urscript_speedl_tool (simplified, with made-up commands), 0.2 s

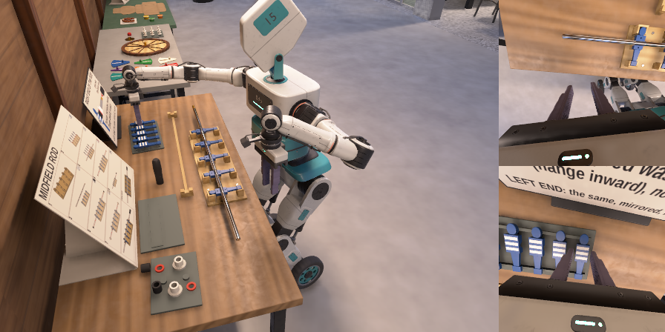R -586 956 1735, 0 100 0, -31 1 95, 42. L 57 807 1000, 0 100 0, -48 0 88, 44. Base. Camera 994, -1 59 81, 100 2 0

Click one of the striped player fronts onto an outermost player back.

right: speedl(in_tool([0.000, 0.000, 0.000, 0.00, 0.00, 0.00]), a=5)
right: rq_move(212)
left: speedl(in_tool([0.000, 0.000, 0.000, 0.00, 0.00, 0.00]), a=5)
left: rq_move(167)
set_base([0.000, 0.000, 0.00])
